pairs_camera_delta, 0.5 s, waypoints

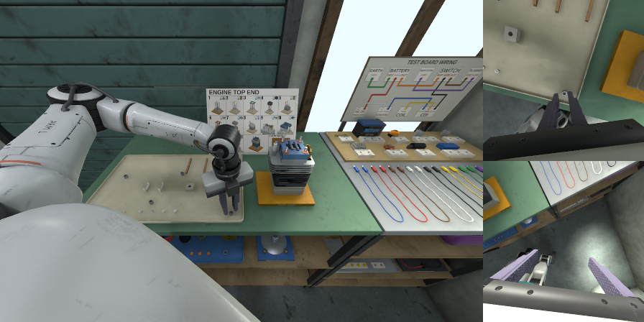R 438 139 159, 0 74 67, 83 38 -42, 128. L -37 152 520, 0 75 66, 91 -27 30, 23. Base. Head 34 42. Camera 508, 0 -74 -67

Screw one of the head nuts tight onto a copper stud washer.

R: position x=+0 y=+0 z=+0 | L: position x=+2 y=+18 z=+19 rotation rx=+0.5 ry=-2.9 rz=-2.7 | base forward=+0 left=+0 turn_left=+0.0
